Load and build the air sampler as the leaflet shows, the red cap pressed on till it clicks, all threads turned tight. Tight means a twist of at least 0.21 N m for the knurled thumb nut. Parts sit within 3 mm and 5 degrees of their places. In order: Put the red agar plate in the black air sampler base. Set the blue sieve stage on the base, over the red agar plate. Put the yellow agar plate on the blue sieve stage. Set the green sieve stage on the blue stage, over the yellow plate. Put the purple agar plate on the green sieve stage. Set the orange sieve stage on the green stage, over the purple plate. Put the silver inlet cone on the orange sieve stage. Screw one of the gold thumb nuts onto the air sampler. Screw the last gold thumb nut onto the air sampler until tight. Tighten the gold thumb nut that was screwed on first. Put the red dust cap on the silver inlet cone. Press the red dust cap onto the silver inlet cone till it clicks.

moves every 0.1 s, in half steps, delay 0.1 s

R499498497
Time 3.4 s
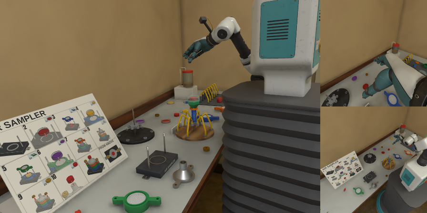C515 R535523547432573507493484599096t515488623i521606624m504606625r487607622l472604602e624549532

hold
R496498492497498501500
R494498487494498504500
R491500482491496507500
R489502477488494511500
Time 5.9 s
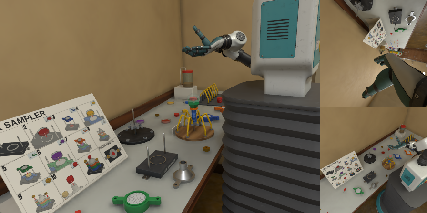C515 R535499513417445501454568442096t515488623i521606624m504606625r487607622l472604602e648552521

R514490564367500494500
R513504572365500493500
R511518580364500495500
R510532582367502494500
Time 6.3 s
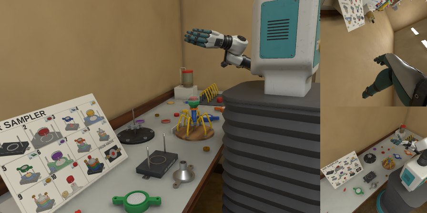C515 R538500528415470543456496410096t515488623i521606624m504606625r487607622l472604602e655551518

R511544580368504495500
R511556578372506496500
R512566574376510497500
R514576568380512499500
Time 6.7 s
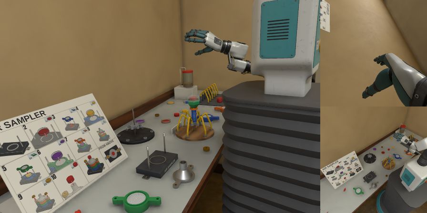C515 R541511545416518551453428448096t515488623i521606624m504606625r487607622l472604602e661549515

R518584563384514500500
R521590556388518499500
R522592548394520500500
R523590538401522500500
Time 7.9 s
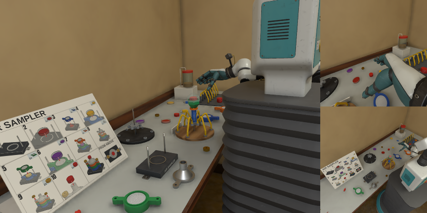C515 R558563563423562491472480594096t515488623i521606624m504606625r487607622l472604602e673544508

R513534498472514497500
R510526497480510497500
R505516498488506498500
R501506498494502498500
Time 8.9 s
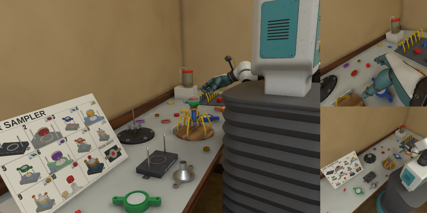C515 R561570563423562485481500598096t515488623i521606624m504606625r487607622l472604602e674543508

R494496498
hold
hold
hold
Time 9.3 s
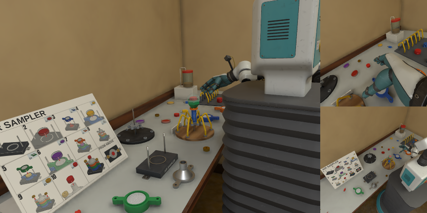C515 R561570562423562485481500598096t515488623i521606624m504606625r487607622l472604602e674544508

R487502502501498498500
R473508505501494496500
R450516510502486494500
R428524513503476491500
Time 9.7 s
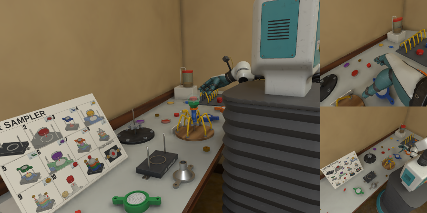C515 R558571563424563483478500598096t515488623i521606624m504606625r487607622l472604602e670548506

R407532517504470489500
R397534517506466487500
R392536518506464487500
R392536518507464486500
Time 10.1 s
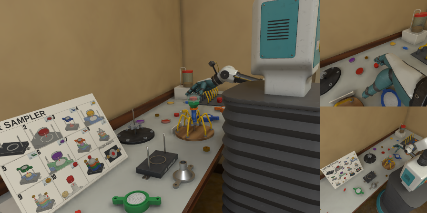C515 R540578566433568470459500591096t515488623i521606624m504606625r487607622l472604602e646562505

R392536518509466486500
R392536518510466489500
R397540515510468491500
R407544512510470491500
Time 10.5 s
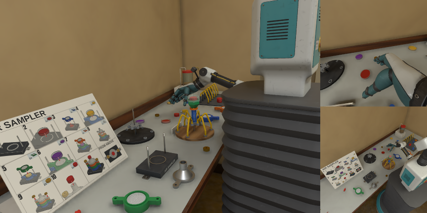C515 R519586570448575459438500578096t515488623i521606624m504606625r487607622l472604602e615564510

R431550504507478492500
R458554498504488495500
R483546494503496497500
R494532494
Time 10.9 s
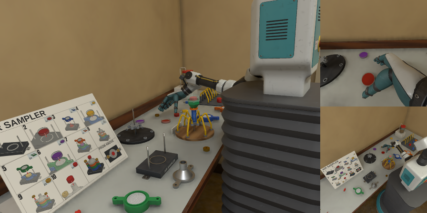C515 R506597571457578455428501569096t515488623i521606624m504606625r487607622l472604602e596558514

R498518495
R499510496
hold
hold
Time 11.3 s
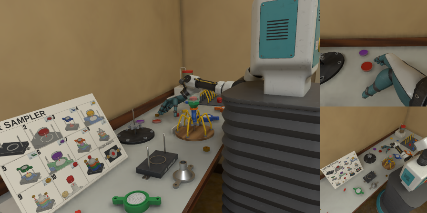C515 R506601570458579455428500569096t515488623i521606624m504606625r487607622l472604602e595558513

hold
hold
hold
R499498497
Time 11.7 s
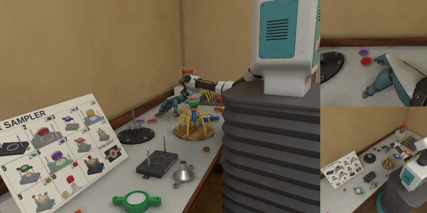C515 R506601570458579456428500569096t515488623i521606624m504606625r487607622l472604602e595558513

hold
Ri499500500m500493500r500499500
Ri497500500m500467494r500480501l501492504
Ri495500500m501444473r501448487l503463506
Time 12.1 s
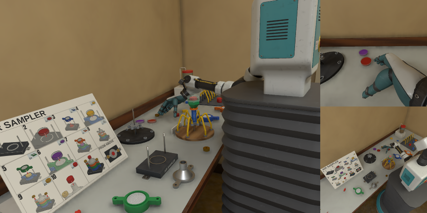C515 R506601570458579455428500569096t515488623i521606624m504602625r487606622l472604602e594558513

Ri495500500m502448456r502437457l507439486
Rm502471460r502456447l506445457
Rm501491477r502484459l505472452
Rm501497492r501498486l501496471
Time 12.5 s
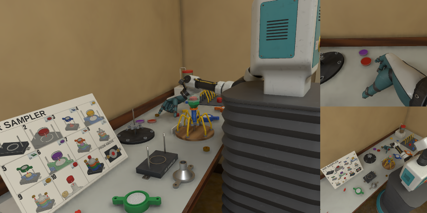C515 R506601570458579456428500569072t515488623i515605624m506545582r489540577l480539578e595558513

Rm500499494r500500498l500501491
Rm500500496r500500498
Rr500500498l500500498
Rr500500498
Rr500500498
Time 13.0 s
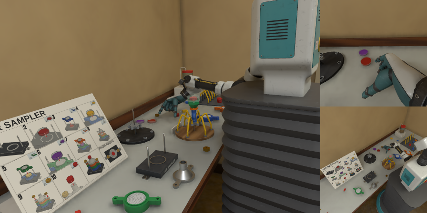C515 R506601570458579456428500569072t515488623i515605624m506543575r490539568l479539560e595558513

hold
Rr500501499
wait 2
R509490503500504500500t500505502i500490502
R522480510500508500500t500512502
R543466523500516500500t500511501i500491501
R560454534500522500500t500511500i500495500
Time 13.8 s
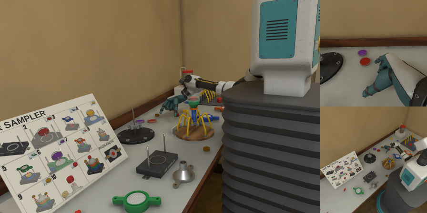C515 R507600571457579457429500571063t515493624i515598625m506543575r490540566l479539559e596559513

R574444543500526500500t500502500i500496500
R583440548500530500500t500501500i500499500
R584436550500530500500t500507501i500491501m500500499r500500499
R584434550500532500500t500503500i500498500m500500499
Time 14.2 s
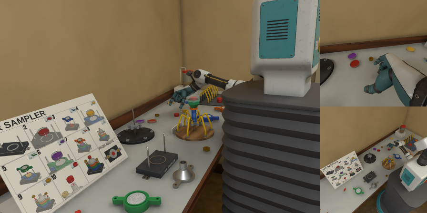C515 R521590580450579465443500582052t515501625i515592625m506543575r490540566l479539559e610561514

R584434550500532500500t500509500i500490500m500500499l500500499
R584436550500532500500t500498499i500503499m500500501l500500501
R584436550500532500500m500500501
R584436550500532500500r500500501l500500501
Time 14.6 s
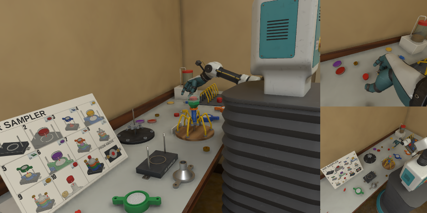C515 R538578591443579477462500593042t515508625i515585626m506543574r490540566l479539559e627559520

R582436550500530500500i500502500
R582436550500530500500
R577440546500530500500
R567446540500526500500
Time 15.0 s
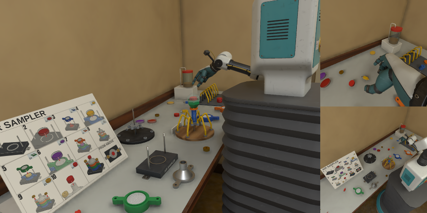C515 R555566602440579490483500599049t515503624i515591625m506543575r490540566l478539560e644549527

R547460529500520500500
R530472519500512500500
R514486507500506500500
hold
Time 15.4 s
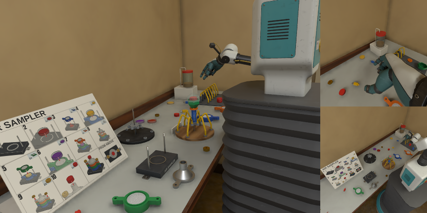C515 R566558609439579498498500600049t515503624i515591625m506543575r490540566l478539560e656538532

hold
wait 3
R501498498
hold
hold
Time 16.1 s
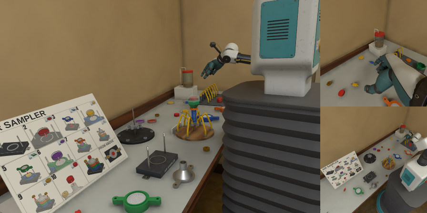C515 R566557609439579499499500600049t515503624i515591625m506543575r490540566l478539560e657537532

hold
B500500502
B498499508
R499496497 B496498517
B494496527
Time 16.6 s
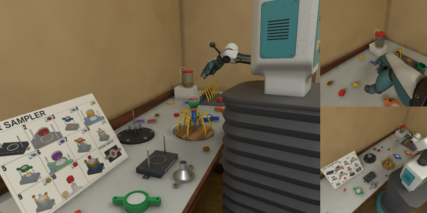C515 R565557609439579498498500600049t515503624i515591625m506543575r490540566l478539560e656536533

B493495535
B491494544
B489493551
B488491558
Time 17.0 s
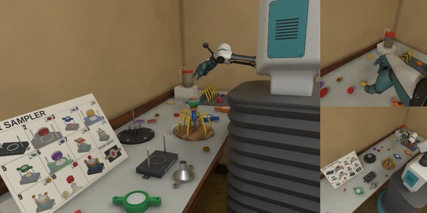C515 R552557605439579492487500599049t515503624i515591625m506543575r490540566l478539560e650536538

B487490564
B486490569
B485489574
B484489577
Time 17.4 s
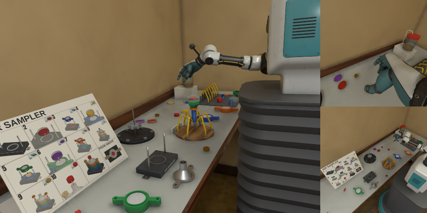C515 R527557593442579480469500595049t515503624i515591625m506543575r490540566l478539560e637536547

B484488580
B484488581
B483488582
B483488580
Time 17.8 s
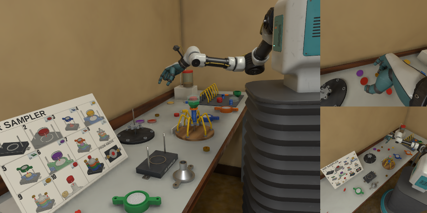C515 R501557573448579467447500585049t515503624i515591625m506543575r490540566l478539560e618536554

B484488579
B485489576
B485490572
B486490567
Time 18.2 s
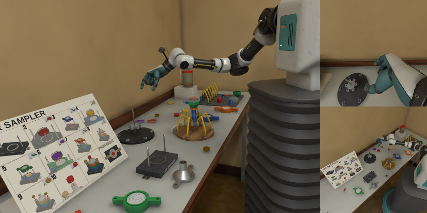C515 R480557547457579456428500570049t515503624i515591625m506543575r490540566l478539560e598536556

B487491562
B489492556
B490493548
B492494540
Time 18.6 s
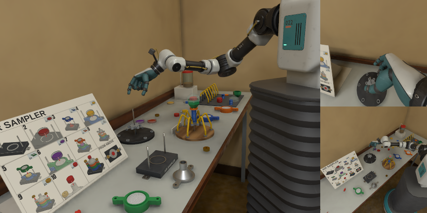C515 R469557523467579449416500555049t515503624i515591625m506543575r490540566l478539560e583536554

B493495532
B495497523
B497498514
hold
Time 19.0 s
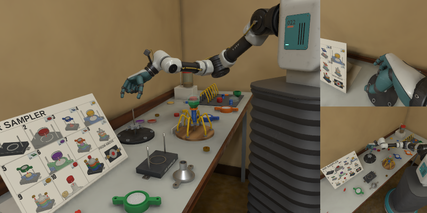C515 R464557509472579445411500546049t515503624i515591625m506543575r490540566l478539560e575536552

hold
R500498500 B500500500
R502504507500504500500
R504514520499510497500
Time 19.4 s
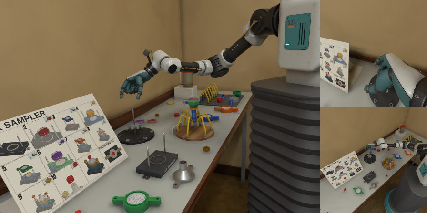C515 R464557508472579445411500545049t515503624i515591625m506543575r490540566l478539560e574536552

R507530541499520496500
R509544558498528495500
R514558575498534493500
R519564587498538493500
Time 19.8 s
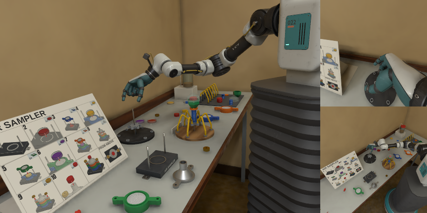C515 R464563515468579448417503556049t515503624i515591625m506543575r490540566l478539560e577535555

R523564593499540496500
R527562594501538498500
R531556595503536499500
R533554594503536499500
